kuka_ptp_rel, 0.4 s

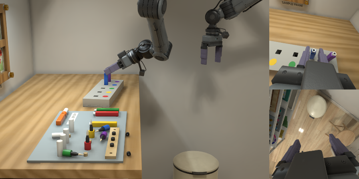R joints -58 12 -3 122 -8 -64 29, 80 -250 139, 0 0 -100, -17 -99 0, 94. L joints 8 -3 -72 47 77 -37 45, 408 119 103, 73 47 -50, 54 -84 0, 29. Torso joints 696. Base. Camera -761 1309 437, 63 -74 -25, -76 -65 0

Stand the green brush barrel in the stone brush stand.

R: PTP_REL {A1 0.02, A2 -0.02, A3 0.06, A4 0.00, A5 -0.07, A6 -0.01, A7 0.01}
L: PTP_REL {A1 -2.88, A2 11.13, A3 -0.79, A4 19.75, A5 -3.57, A6 0.82, A7 -9.32}
